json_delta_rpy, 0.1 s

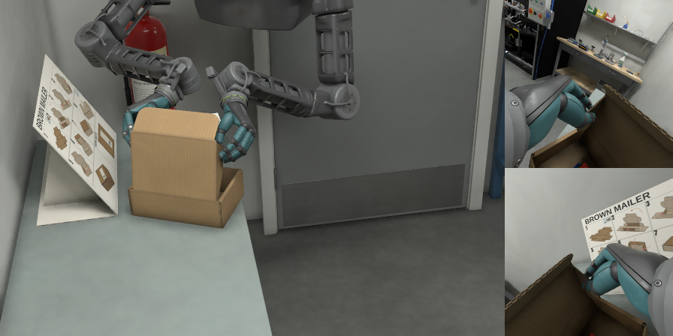R 632 7 990, 76 40 -52, 50 -87 6, 0, tips 16 40 124, 21 57 127, 3 52 126, -12 46 121. L 606 208 988, 83 -19 -53, -25 -97 -5, 0, tips 16 -40 123, 20 -57 126, 4 -53 125, -12 -49 121. Base. Camera 2001 1034 1897, -76 -41 -51, -44 90 -5

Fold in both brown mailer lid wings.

{"right": {"position": {"x": -3.9, "y": -1.3, "z": -4.3}, "rotation": {"roll": 0.3, "pitch": -1.0, "yaw": -0.1}}, "left": {"position": {"x": -3.2, "y": 0.0, "z": -3.5}, "rotation": {"roll": 0.1, "pitch": -0.6, "yaw": 0.0}}}
